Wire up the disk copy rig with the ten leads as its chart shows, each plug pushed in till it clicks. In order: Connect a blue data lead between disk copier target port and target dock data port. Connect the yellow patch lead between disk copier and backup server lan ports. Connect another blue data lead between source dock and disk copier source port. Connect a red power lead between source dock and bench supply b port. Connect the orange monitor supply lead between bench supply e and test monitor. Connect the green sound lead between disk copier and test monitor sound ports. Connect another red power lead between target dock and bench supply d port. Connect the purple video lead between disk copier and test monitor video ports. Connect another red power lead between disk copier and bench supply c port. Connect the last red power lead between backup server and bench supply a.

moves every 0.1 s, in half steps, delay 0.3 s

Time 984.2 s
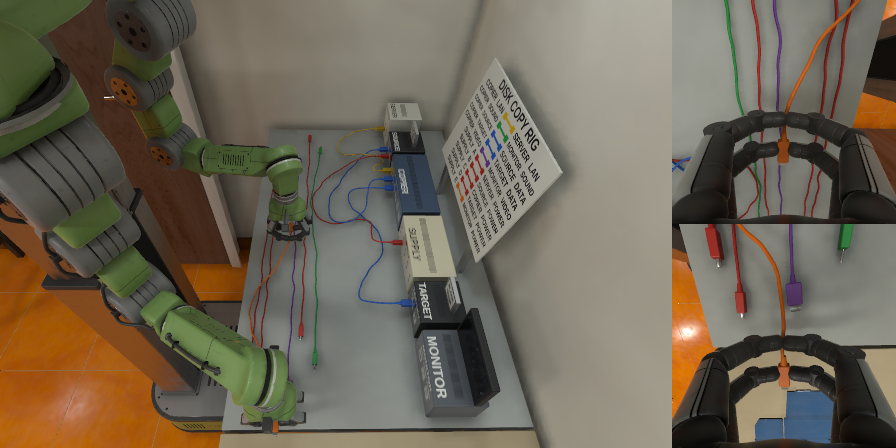C551 R479707292500600503600500505000t519493631i518506631m482512629r482488630e415659331 L475706403501600497400501498000t518507631i518495630m482488630r482512629e403654431

R548498511502464500500 L549498477498538500500
R548498511502464500500 L551500476498538500500
R548496509502462500500 L549500475498538500500
R548496509500462500500 L549498475498538500500
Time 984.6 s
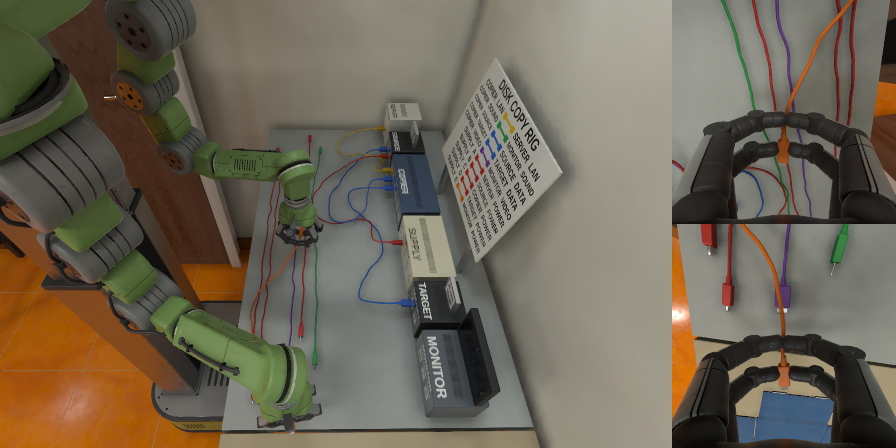C551 R488707294499600503596500528000t519493631i518506631m482512629r482488630e421659327 L484707398499600496402500522000t518507631i518495630m482488630r482512629e413655427

R548498511500462500500 L549498475500538500500
R548500513502462500500 L549500475500538500500
R548500511502462500500 L549500475498538500500
R546498511500464500500 L549498475498538500500
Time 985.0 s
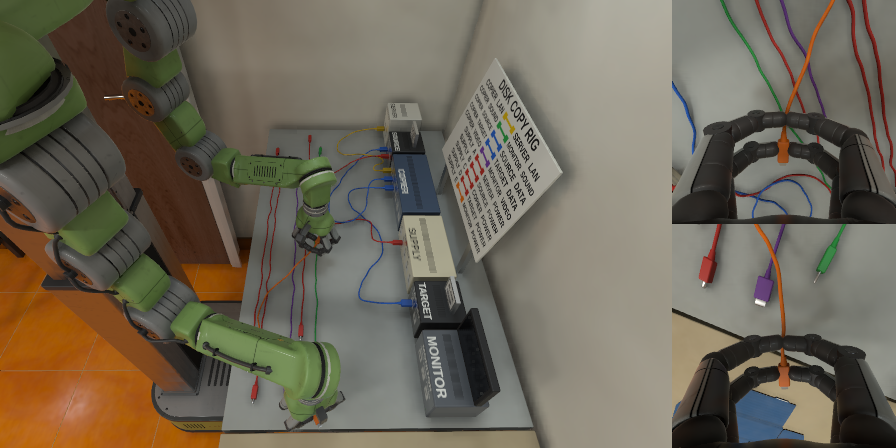C551 R498707296497600503585501553000t519493631i518506631m482512629r482488630e430659323 L495707393498600496412500548000t518508631i518496630m482488630r482512629e425654423

R546498511500464498500 L549498475500536498500m500523484
R548498511500462498500 L547498475500536498500
R548498511500462500500 L547500475498538500500
R546498511500462500500 L549498477498538500500
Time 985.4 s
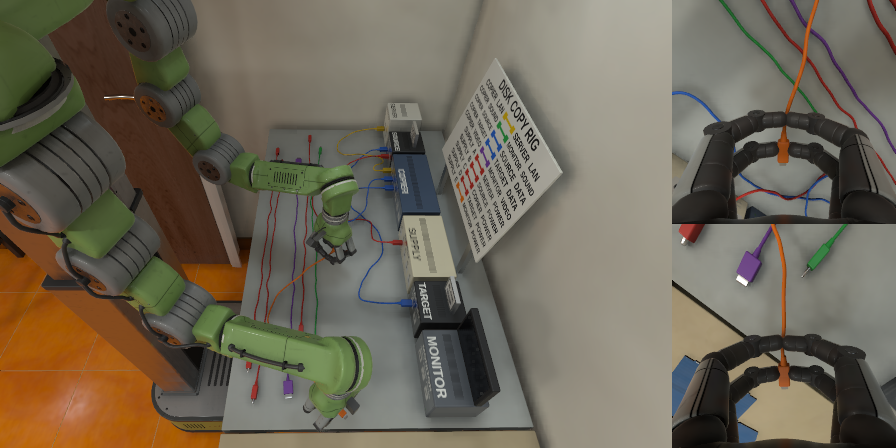C551 R507707298496600503570501572000t519493631i518506631m482512629r482488630e437658321 L504707388496600496427499568000t518508631i518496630m482488630r482512629e434653419

R546500511502462500500 L549498477498538500500
R548500513502464500500 L549498475498538500500
R548498513500464500500 L549498475500538500500
R546498511500462500500 L547498475500538500500
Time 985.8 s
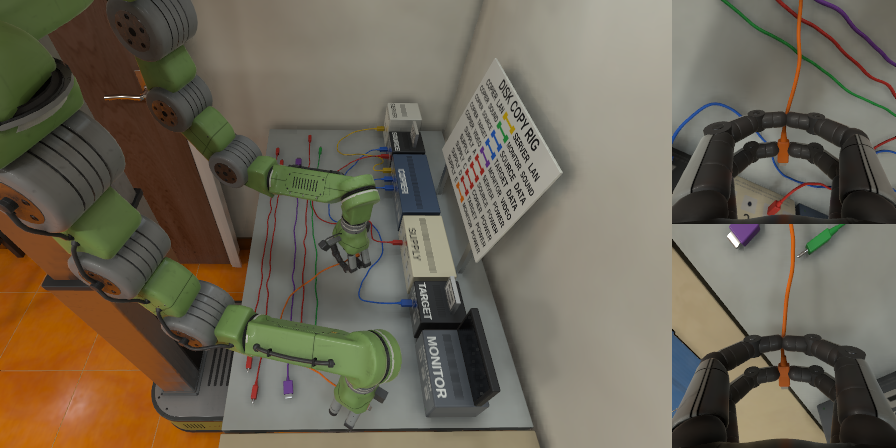C551 R519707300494600502544500590000t519493631i518505631m482512629r482488630e448655319 L516707382494600497451500587000t518508631i518496630m482488630r482512629e448649413

R546498511500462498500 L547498477498538498500
R548500511500464498500 L549500477498536498500
R550506512500468500500 L551508480498532500500
R552514510500472500500 L553514484498528500500i500524481
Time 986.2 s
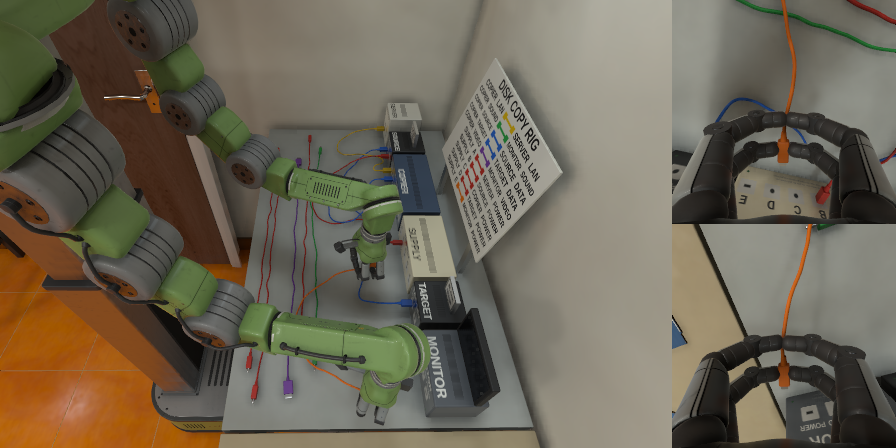C551 R528708302493600501521500598000t519493631i518505631m482512629r482488630e456652318 L526707377493600499474499597000t518508631i518496630m482488630r482512629e457645409

R544520507500484498500 L546520491500516498500t501483487
R532520503500494498500 L534522499500506498500
R516512502 L514514502
Rr500524484
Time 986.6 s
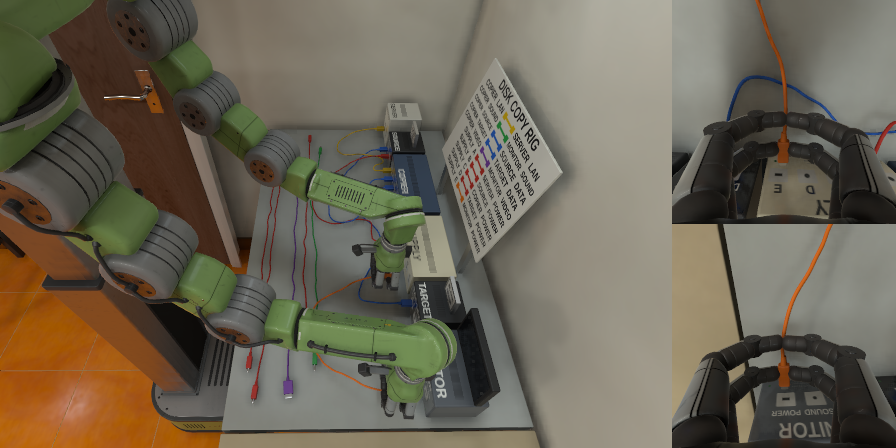C551 R540711304493600500498500600000t519493631i518505631m482512629r482488630e468646318 L538711373492600500497500600000t518508631i518495631m482488630r482512629e472636403

L496498504
hold
Ri500476481m500477484
Lt500483486
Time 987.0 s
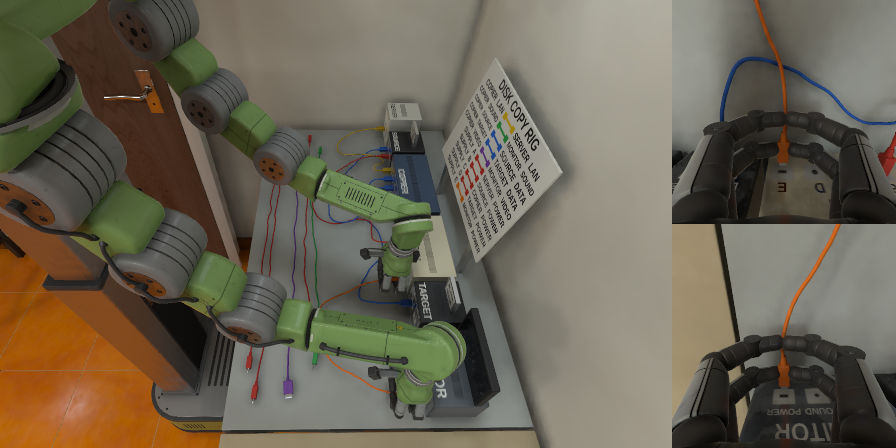C551 R542713304493600500497500600000t519493631i518505630m482512629r482488630e470645318 L540713373493600500497500600000t518508632i518495631m482488630r482512629e474634402

Lr500476484
Lm500524484
hold
hold
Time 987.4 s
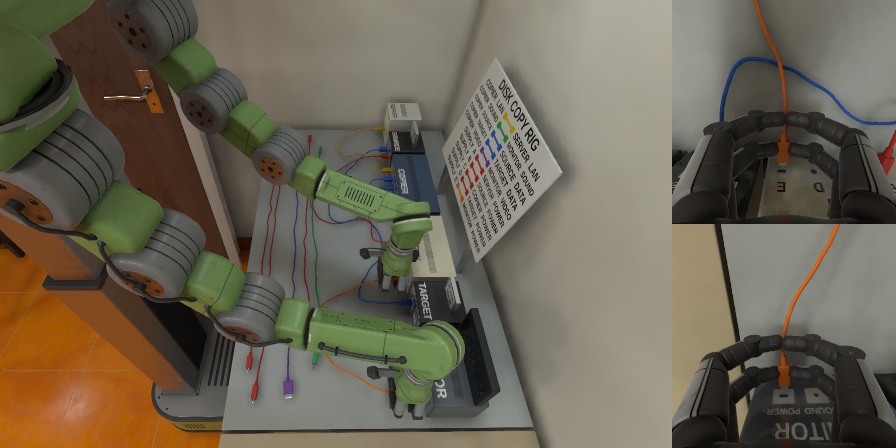C551 R542713304493600500498500600000t519493631i518505630m482512630r482488630e470645318 L540713373493600500497500600000t518508632i518495631m482488630r482512630e474634402

Li500525480
Lt500482486
hold
hold
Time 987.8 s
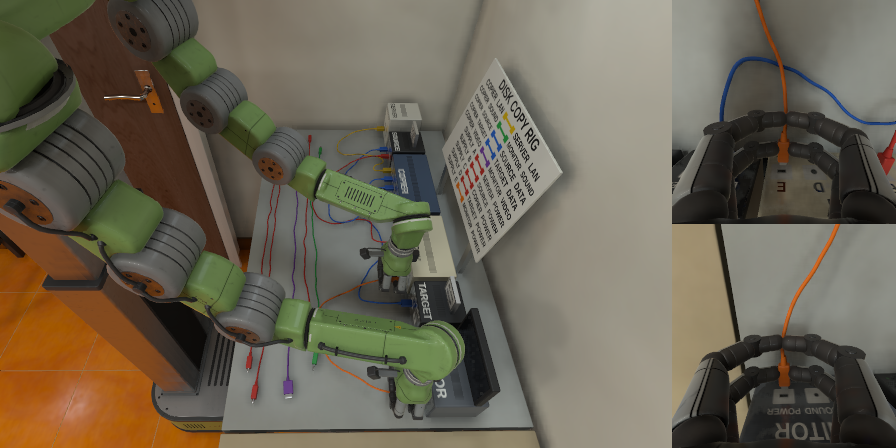C551 R542713304493600500498500600000t519493631i518505630m482512630r482488630e470645318 L540713373493600500497500600000t518508632i518495631m482488630r482512630e474634402

R502498500 L500500500
R504498500 L504500500
R508498500 L508500500
R510496500 L510498502
R510496500 L508498502
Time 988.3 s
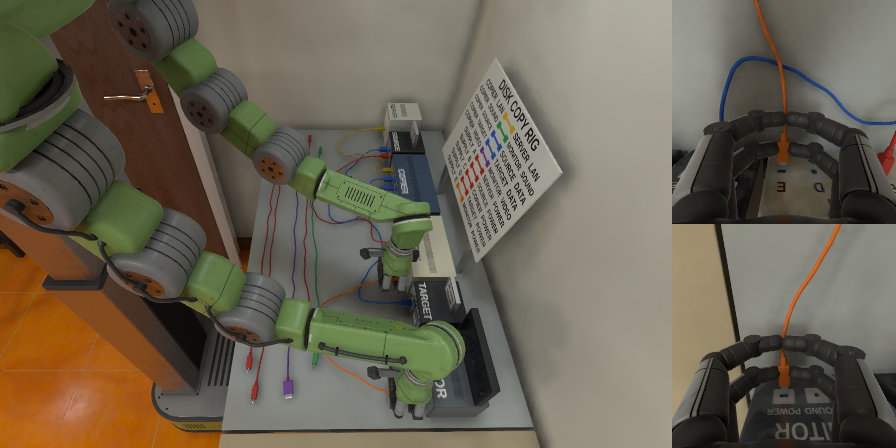C551 R543713304493600500497500600000t519493631i518505630m482512630r482488630e471644317 L540713373493600500497500600000t518508632i518495631m482488630r482512630e475634402

R508498502 L508498502
R510498502 L510496502
R512498502 L512496504
R514496502t499517486 L516496502
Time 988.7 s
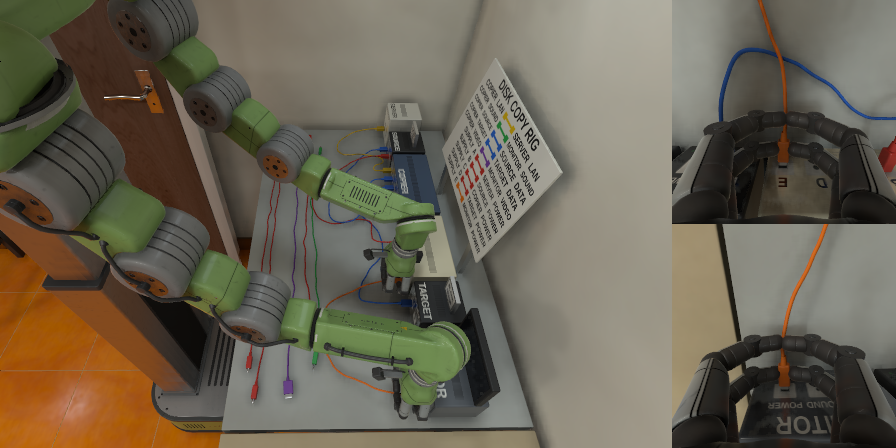C551 R545713304493600500498500600000t519493631i518505630m482512630r482488630e473643317 L543713373493600500497500600000t518508632i518495631m482488630r482512630e477632401

R516496502 L520496503
R516496502i500476481
hold
hold
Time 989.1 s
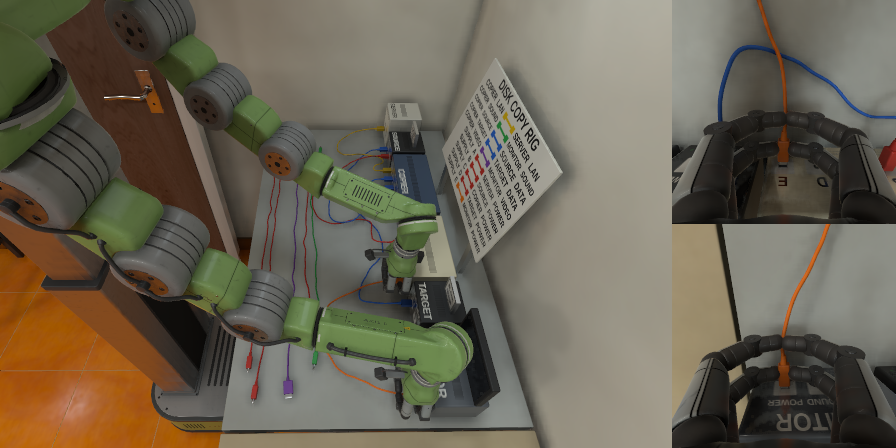C551 R546713304493600500498500600000t519493632i518505631m482512630r482488630e475641317 L543713372492600500497500600000t518508632i518495631m482488630r482512630e480629400

hold
L506492502m500524483r500475483
L494492502
L482496501
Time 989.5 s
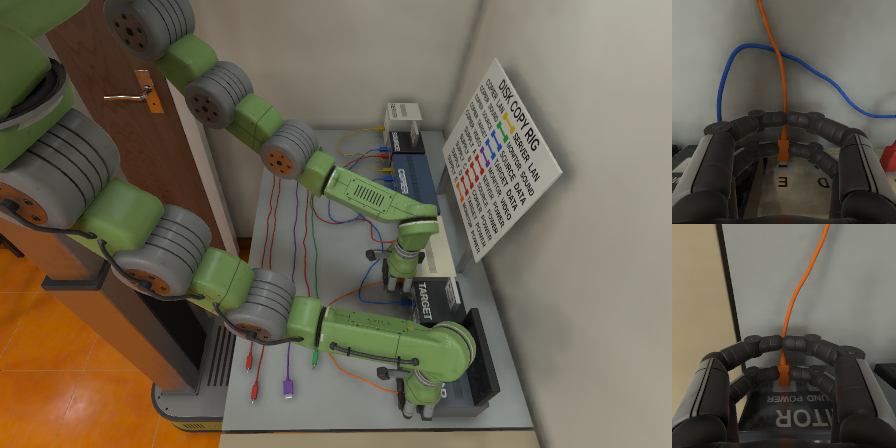C551 R547713304493600500498500600000t519493632i518505631m482512630r482488630e476640317 L543714372492600500497500600000t518508632i518496631m482488630r482512630e480629400

L474500501
L480500501
hold
L498498502
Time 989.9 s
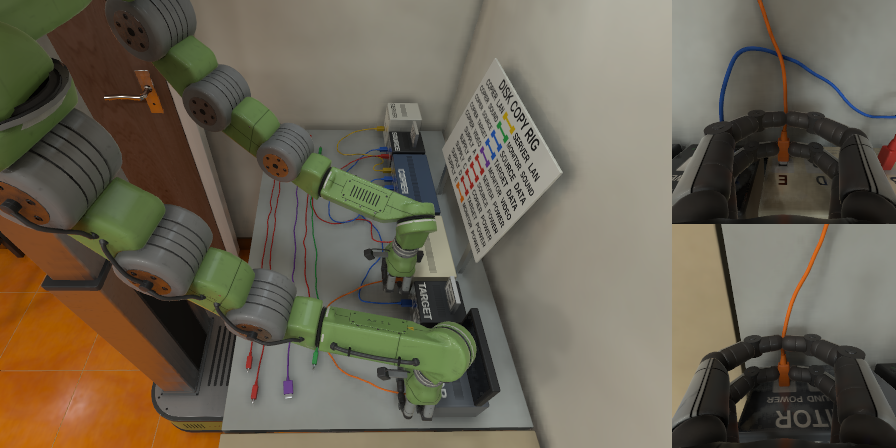C551 R547713304493600500498500600000t519493632i518505631m482512629r482488630e476641317 L542713372493600500497500600000t518508632i518495631m482488630r482512630e477632401

hold
hold
L500500502
L504500502
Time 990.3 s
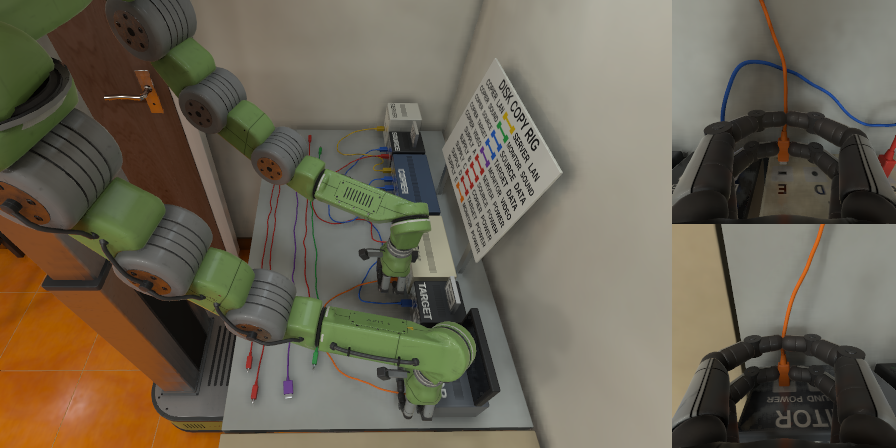C551 R547713304493600500498500600000t519493632i518505631m482512629r482488630e476641317 L540713373493600500497500600000t518508632i518495631m482488630r482512630e474634402

L508500500500500498500
L510500500
L508502502
L510500502
L512498502
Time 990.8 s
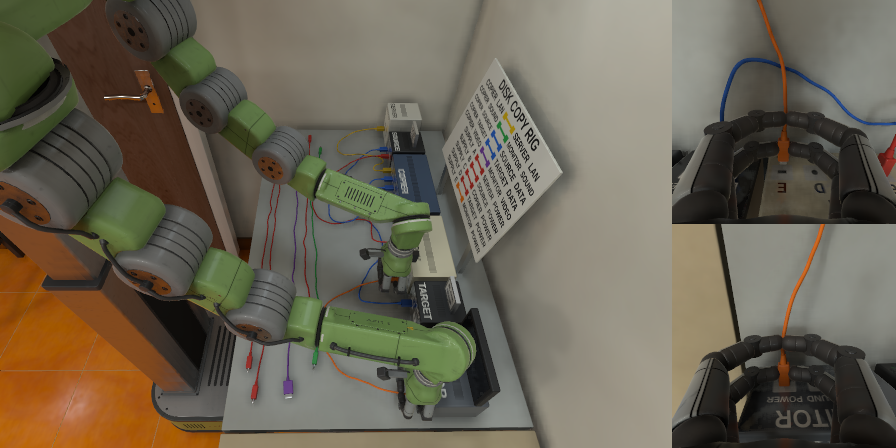C551 R547713304493600500498500600000t519493632i518505631m482512629r482488630e476641317 L541713372494600500497500600000t518508632i518495631m482488630r482512630e475634401

L512498502
L510500502
L512500502
L514498502
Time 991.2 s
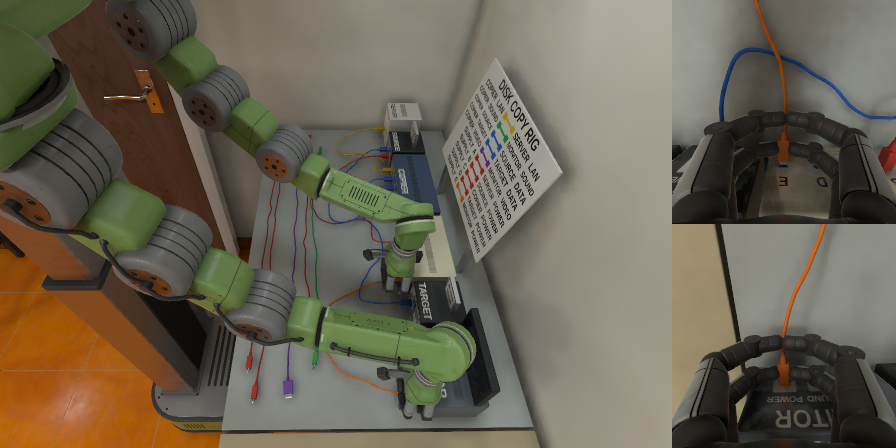C551 R547713304493600500498500600000t519493632i518505631m482512629r482488630e476641317 L543713372494600500497500600000t518508632i518496631m482488630r482512630e478631401

L516498502
L518496503i500525479
hold
hold
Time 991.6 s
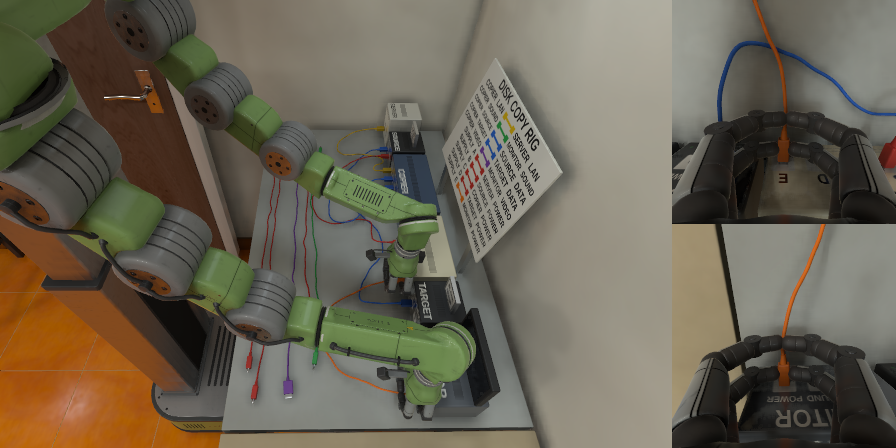C551 R547713304493600500498500600000t519493632i518505631m482512630r482488630e476641317 L544713372493600500497500600000t518508632i518496631m482488630r482512630e480629400

R502496502 L504496502
R498496502 L498496502r500476483
R496498502t500511490i500483487m500483489r500518489 L496498502t500488489i500517486m500518488r500482488
R498498502500500502500t500499496i500499496m500495497r500506496 Lt500500495i500501495m500506496r500494496
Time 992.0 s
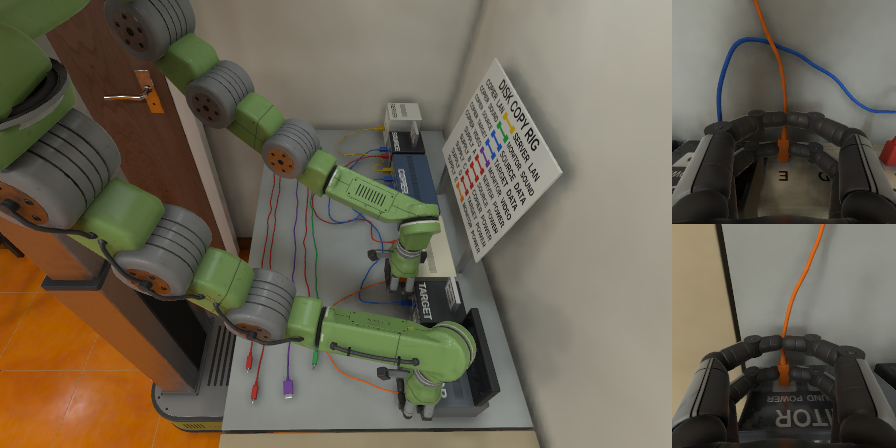C551 R547713304493600500498500600000t519493632i518505631m482512630r482488630e476641317 L545713372494600500497500600000t518508632i518496631m482488630r482512630e481628400

Rt499491499i500510500m500504501r500497501 Lt500508498i500489499m500496500r500504500
R498498502t499490499i500513500m500506501r500495500 Lt500509499i500487500m500494501r500505501
Rt499491501i500513501m500506501r500495501 Lt500509501i500486501m500494501r500506501
Rt500496501i500506501r500496501 Lt500504501i500493501m500496501
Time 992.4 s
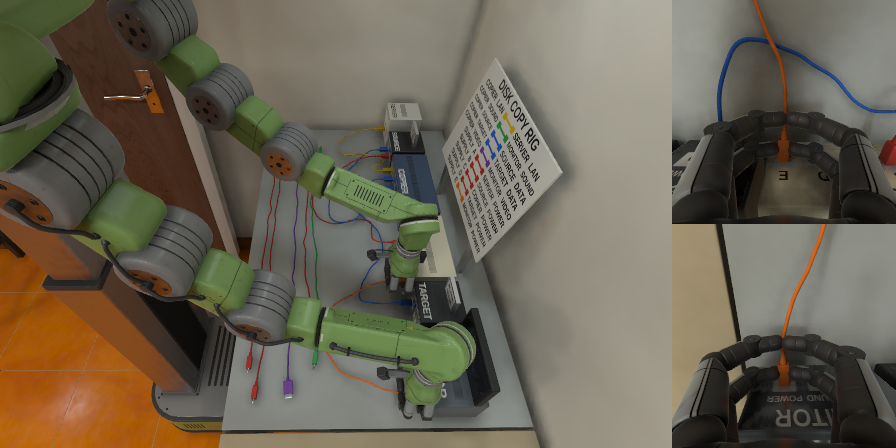C551 R547713304492600500498500600000t519491630i518506630m482512630r482487630e476641317 L545713372494600500497500600000t518509631i518495630m482488630r482512630e479630401

Rt500500501m500501500r500499500 Lt500501500i500498500m500499500r500501500
R496494502t500501500 L494494502i500501500
R494480502i500499500 L492482502t500499500
R490466502t500499500i500501500m500501500r500499500 L488466502t500501500i500499500m500499500r500501500
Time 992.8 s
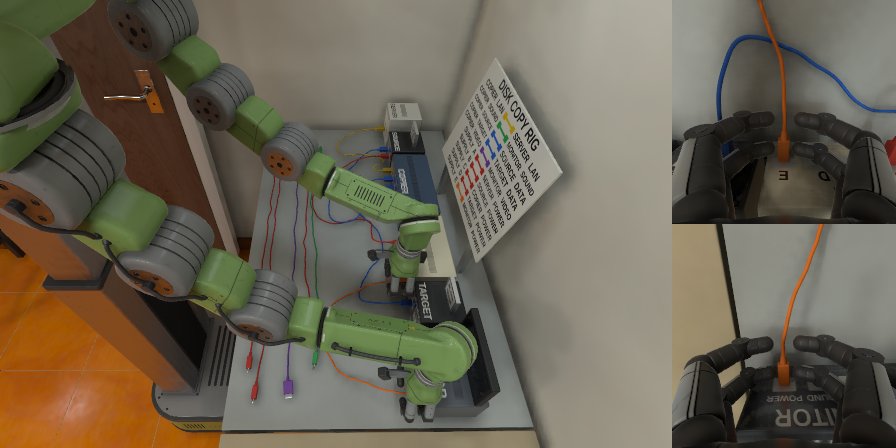C551 R547713304492600500498500600020t518482631i518518630m482518631r482482631e475641317 L545713372494600500497500600020t518518631i518482630m482482631r482518631e479630401

R476456501i500501500 L476454503t500501500i500499500r500501500
R460450501t500497500i500503500m500503500r500497500 L460450503t500503500i500497500m500498500r500503500
R446450500i500502500m500502500 L446450500m500498500r500502500
R440456498t500498500i500502500m500502500 L440454500t500502500i500497500m500498500r500502500
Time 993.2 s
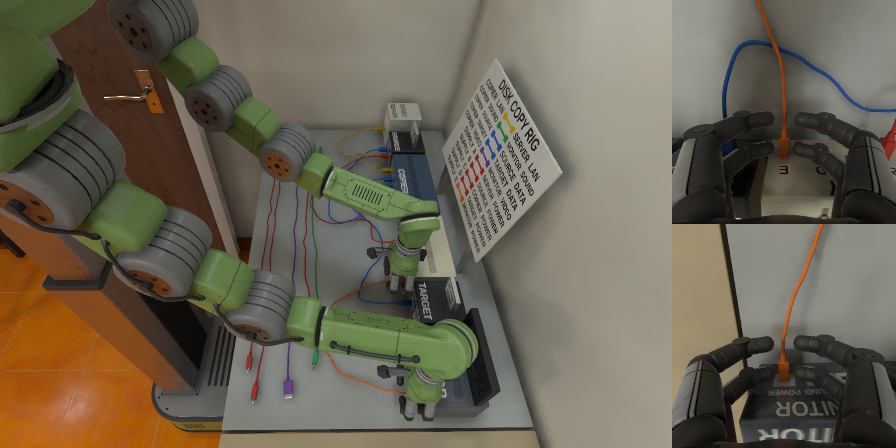C551 R546710304493600500498500600018t518483631i518517631m482518631r482483630e474642317 L544710372494600500497500600019t518517631i518483630m482482630r482518631e477632401

R450468498 L450466500m500498500
R466478501t500499500i500501500m500501500r500499500 L466478499t500501500i500499500r500501500
R484488502 L484490500
hold
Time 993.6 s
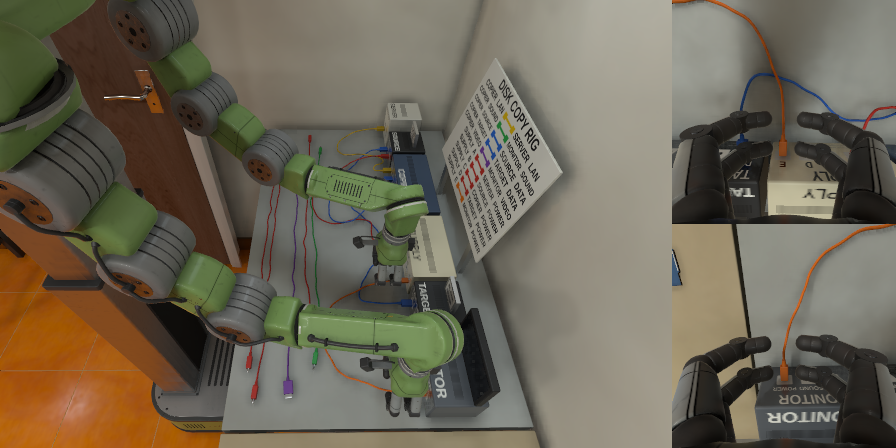C551 R536700304493600500498500600024t518480631i518520631m482520631r482480630e465647318 L534700372495600500497500600024t518520631i518480630m482480631r482520631e467638404

L498498502
hold
L496498502
hold
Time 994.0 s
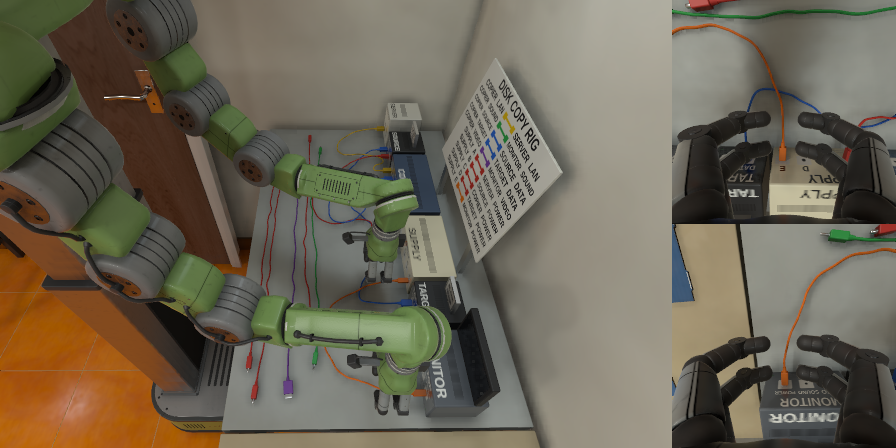C551 R532697304493600500498500600025t518479631i518521631m482521631r482479631e462648318 L530697372494600500497500600026t518521631i518479630m482479631r482521631e464639404

hold
R496498500
hold
hold
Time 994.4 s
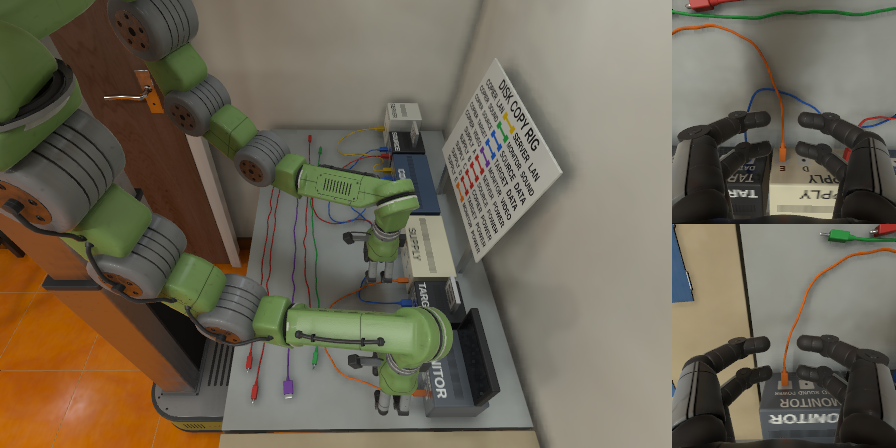C551 R532697304492600500498500600025t518479631i518521631m482521631r482479631e462648318 L530697372494600500497500600026t518521631i518479630m482479631r482521631e463639404

hold
hold
Lt500506506i500494506m500494506r500506506
Lt500522515i500478515m500478515r500522515
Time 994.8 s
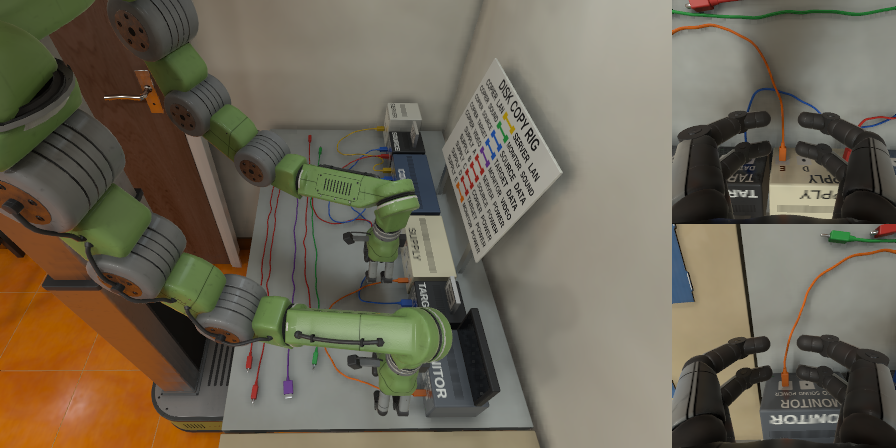C551 R532697304492600500498500600025t518479631i518521631m482521631r482479631e462648318 L530697372494600500497500600026t518521631i518479630m482479631r482521631e464639404

Lt500537517i500459517m500459517r500541517
Lt500544510i500454510m500454510r500546510
Lt500528503i500468502
Lt500518498i500484498m500484498r500516498
hold
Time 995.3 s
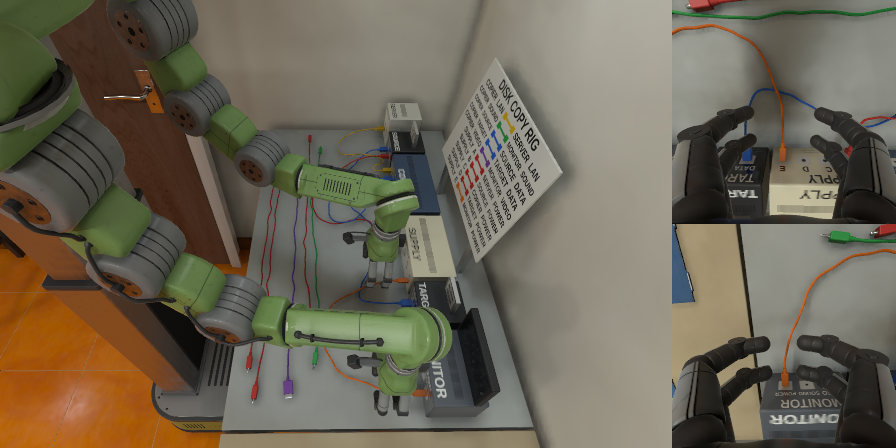C551 R532697304492600500498500600025t518479631i518521631m482521631r482479631e462648318 L530697372494600500497500600082t519549647i518450647m482450648r482549648e464639404

hold
hold
Rt500494506i500506506m500506506r500494506
Rt500478515i500522515m500522515r500478515
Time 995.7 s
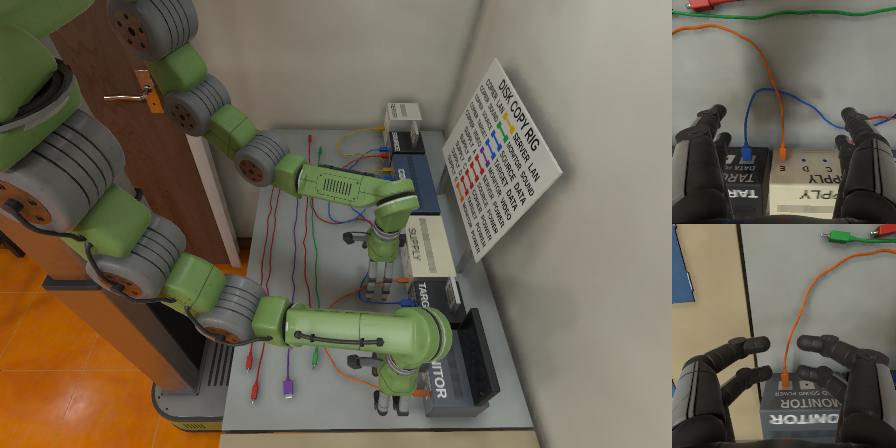C551 R532697304492600500498500600025t518479631i518521631m482521631r482479631e462648318 L530697372494600500497500600126t519574647i518427647m482426647r482573647e464639404

Rt500463517i500541517m500541517r500459517
Rt500456510i500546510m500546510r500454510
Rt501472503
Rt501482498i500516498m500516498r500484498
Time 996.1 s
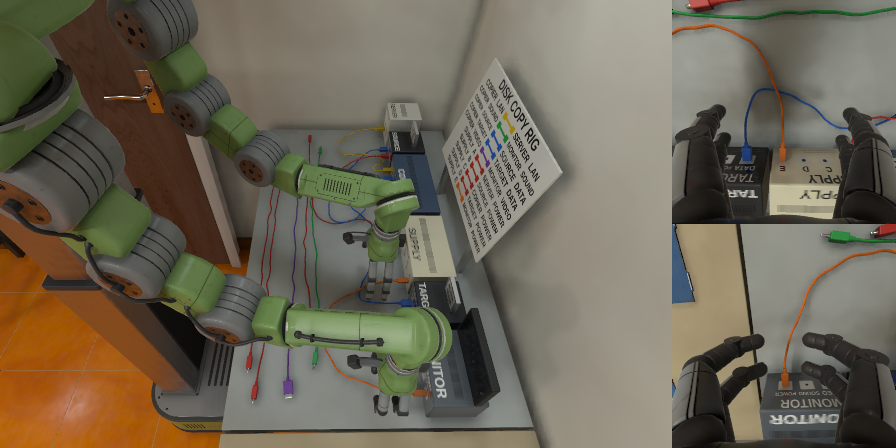C551 R532697304492600500498500600050t518466642i518533641m482533641r482467641e462648318 L530697372494600500497500600126t519574647i518427647m482426647r482573647e464639404

hold
Ri500502499m500502499
R496498502t500504499i500498499m500498499r500502499 L498498504t500497500i500503500m500502500r500498500
R492498504500504500500t500506500i500496501m500496501r500504501 L494500516500496500500t500496502i500505502m500505502r500495502
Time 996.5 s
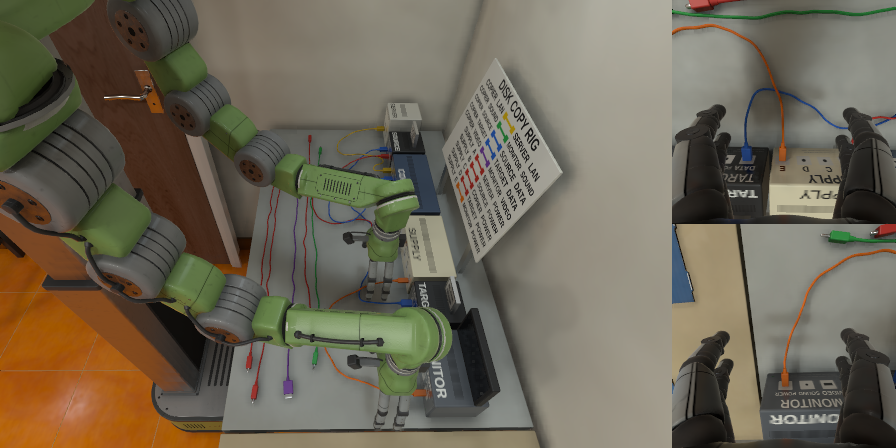C551 R532697304492600500498500600126t519428647i518573647m482573647r482427647e462648318 L530697372494600500497500600126t519574647i518427647m482426647r482573647e464639404

R488500508500508498500t500513503i500484505m500484505r500516505 L489500530500492500500t500488504i500518505m500518505r500483505
R484500514498514498500t500503500i500497500m500497500r500503500 L482502549500488498500t500496499i500503499m500503499r500497499
R479502517498520500500t500506500i500494499m500494499r500506499 L478502563500484498500t500493498i500506498m500505498r500495498
R475502519500524500500t500505498i500497497m500496497r500504497 L476504573500480500500t500495498i500503497m500502497r500498497
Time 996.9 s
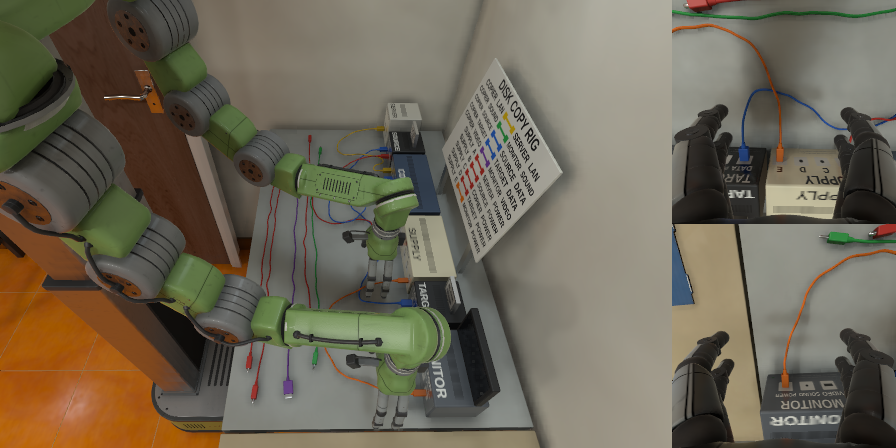C551 R531697304492600500500500600123t519432647i518571647m482571647r482430647e461648318 L530697374494600500495500600125t519571648i518430647m482429648r482571648e463639405

R473504519500526498500t500507499i500493498m500493498r500507498 L476504577500478500500t500492499i500508498m500507498r500493498
R471504519500526498500t500507499i500491499m500491499r500509499 L476506579500478500500t500492499i500511499m500510499r500491499
R471504517500526500500t500507500i500489500m500489500r500511500 L476504577500478500500t500492500i500511500m500511500r500490500
R473504517500526500500t500507500i500488500m500488500r500512500 L476504577502478500500t500493500i500513500m500512500r500489500
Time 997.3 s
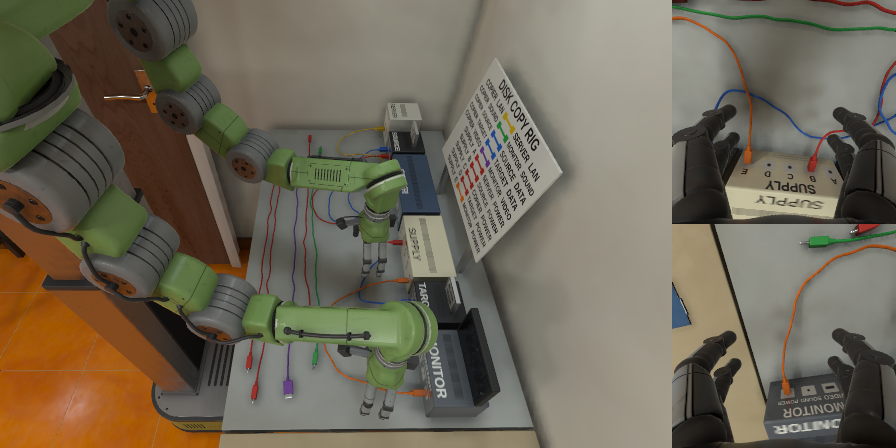C551 R526698308494600501517500599103t519441647i518560647m482560647r482440647e456651320 L525698389495600499481500598103t519560647i518441647m482440647r482560647e455644413

R473504517500526500500t500506500i500488500m500488500r500512500 L474504577502478500500t500494500i500513500m500512500r500488500
R476502515500526500500t500506500i500489500m500488500r500512500 L474504577502476502500t500494500i500512500m500512500r500489500
R476502513500526500500t500506500i500488500m500488500r500512500 L474502577502476502500t500493500i500512500m500512500r500489500
R476504513500526500500t500507500i500488500m500488500r500512500 L474504577502476500500t500492500i500512500m500512500r500488500
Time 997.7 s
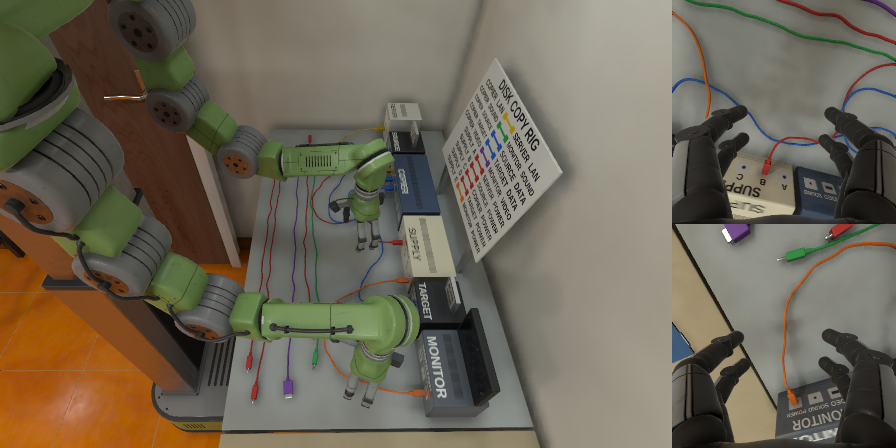C551 R521699311494600502535501594081t519450647i518547647m482547647r482453647e450653322 L520699406496600498465501594080t519551647i518455646m482453647r482548647e447647420

R474504511500526500500t500508500i500488500m500488500r500512500 L474504577502474500500t500492500i500512500m500512500r500488500e471502519
R476500511500526500500t500508500i500488500m500488500r500512500 L472502577502472500500t500492500i500510500m500512500r500488500e475500517
R476500511500526500500t500512500i500495500m500495500r500505500 L472502577502472500500t500489500i500505500m500505500r500494500e478502515
R476502511500526500500t500512500i500494500m500495500r500505500 L472504577502474500500t500488500i500503500m500505500r500494500e480504513
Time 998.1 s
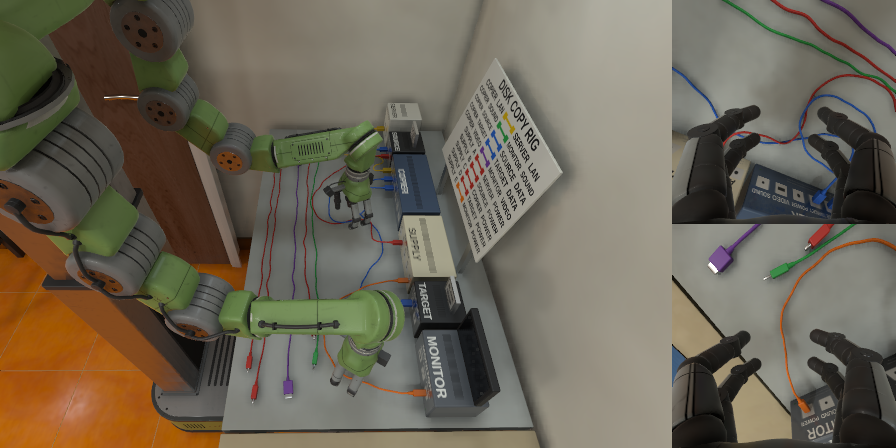C551 R517700314495600502551501586063t519456647i518535647m482535647r482465647e446655322 L516700420496600497451500587060t519543647i518467647m482465647r482536647e443649423

R476502511500526500500t500512500 L474502575502474500500t500488500r500496500e484500514
R476502511500526498500t500505499i500489498m500489498r500511498 L474500575502472500500t500495499i500510498m500511498r500489498
R476502511498526500500t500512496i500478493m500478493r500522493 L474502575500472500500t500488496i500522493m500522492r500477492
R476502511498526500500t500502500i500498500m500498500r500502500 L472502577500472500500t500498500i500502500m500502500r500497500
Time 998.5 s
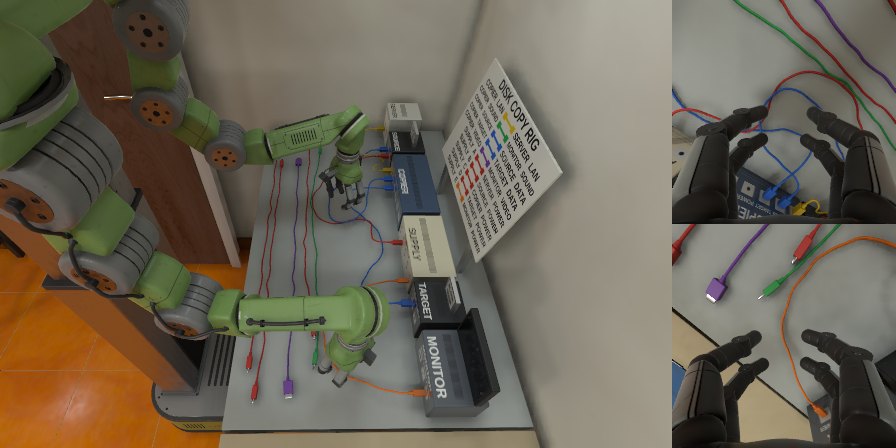C551 R512700316496600503566501575041t519470647i518527647m482526647r482474647e441656323 L510700436497600497434500575040t519531647i518474646m482473647r482527647e437649427

R476502511500526500500i500507502m500507502r500493502 L472502575502474500500i500493502m500493502r500506502
R476502511500526500500 L472502575502474500500r500513504
R476502511500526500500i500507501 L472502575502472500500
R476502511500526500500 L472502577502472500500
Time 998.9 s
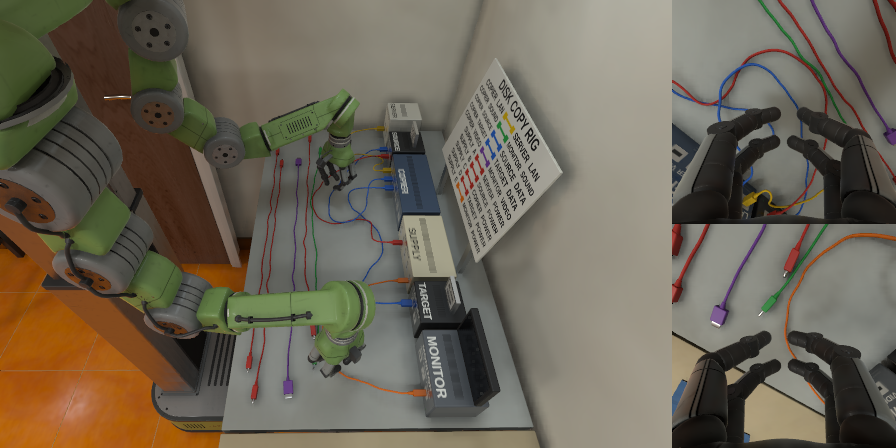C551 R507701319497600503581501559024t519477646i518517645m482517645r482483645e434658325 L504701454498600496419500559024t519523646i518483645m482483645r482517645e434650430

R476502509500526498500m500501500r500499500 L474502577502472500500
R476502511500526500500 L474500577502472500500
R476502511500526500500 L474500575502474500500
R476502511500526500500 L474500575502474500500
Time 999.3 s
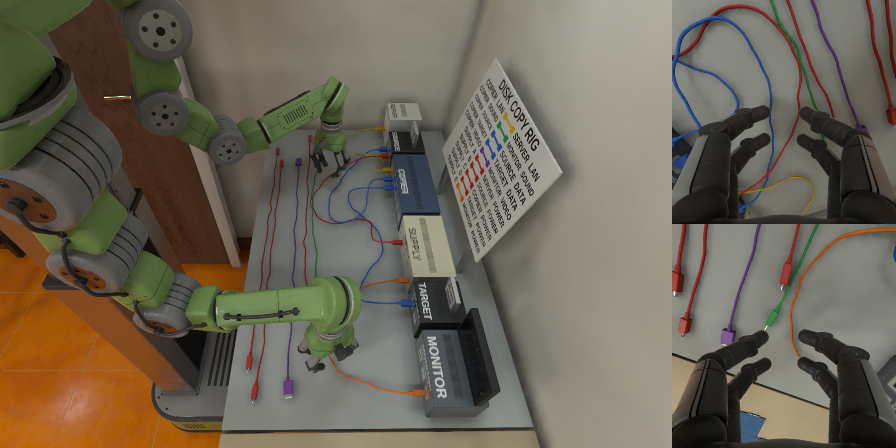C551 R502701321498600503591500542032t519476647i518524646m482524647r482476647e429659325 L499702471499600496409501541033t519525647i518476647m482476647r482524647e434650434

R476504511500526500500 L474502575502472500500
R482506515500526500500 L476504575502472500500
R487508520500526500500 L480508571502472500500
R491510524500524500500 L488510564502474500500
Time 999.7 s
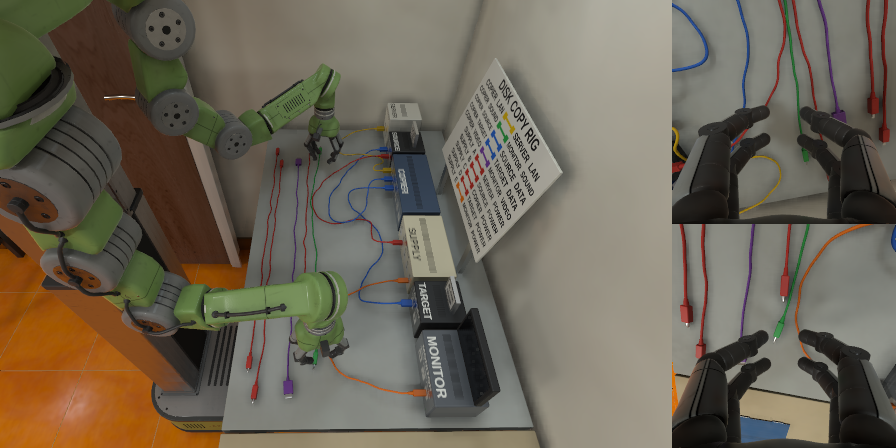C551 R497702324499600503597500524033t519476647i518524646m482524647r482476647e423659326 L494702487500600496402500522033t519525647i518476647m482476647r482524647e436649439

R495512522500520500500 L494510556502478500500
R497508518500514500500 L497508540502484500500
R498506510500510500500 L495506526502488500500
R498502504
